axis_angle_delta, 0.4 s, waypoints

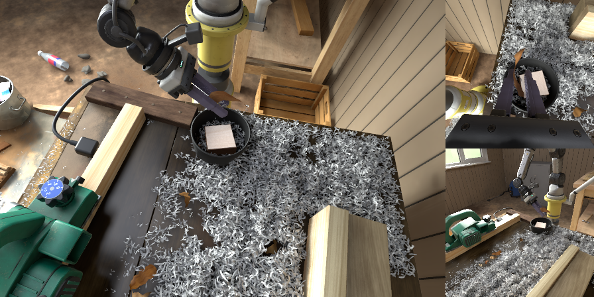R 331 64 885, -3 73 -68, 100 5 0, 18. Camera 680 86 1320, -50 -1 -87, -15 99 8

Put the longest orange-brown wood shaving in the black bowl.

position: 0.2 -0.2 -1.3; gripper: 1.3
